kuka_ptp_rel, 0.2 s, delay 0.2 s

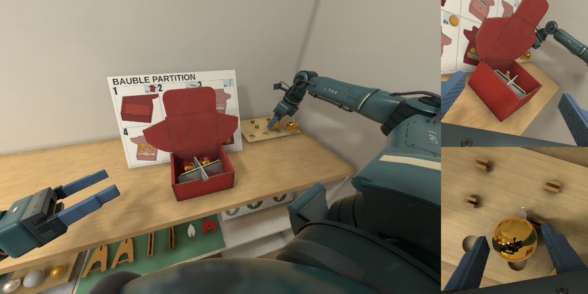R joints 109 84 -108 76 -81 73 -23, 462 -581 864, 32 8 -94, 24 -97 0, 62. L joints 14 27 -9 131 -90 61 -12, 381 47 964, 24 -97 -7, -90 -25 35, 110. Torso joints 269. Base. Camera 101 -47 1208, 65 -43 -63, -55 -84 0

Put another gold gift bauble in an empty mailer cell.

R: GRIP(45.1)
